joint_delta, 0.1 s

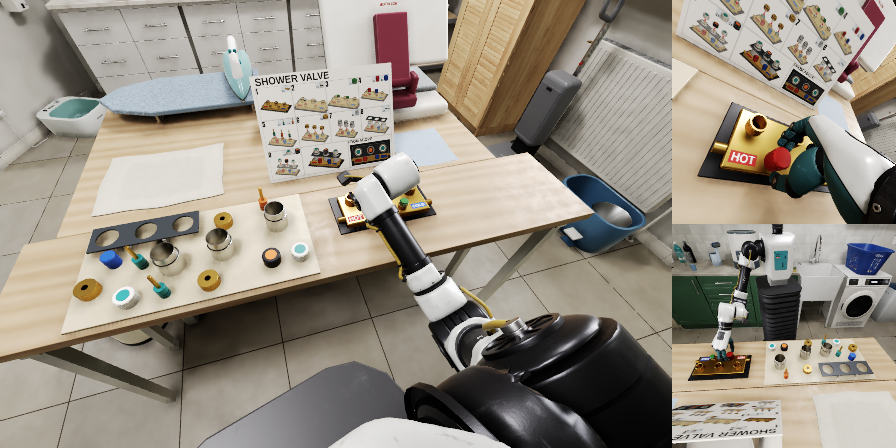R joints 13 24 106 5 -85 33, 488 -397 62, -1 0 -100, 87 -50 0, 40, tips 15 19 124, 24 74 126, 6 74 125, -10 41 64, -22 40 57. Torso joints 335. Base. Camera 80 -42 630, 54 -32 -78, -48 -88 2

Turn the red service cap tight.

R463627513767604295501t500500500i500500500m500500500r500499502l500500502 B500500500
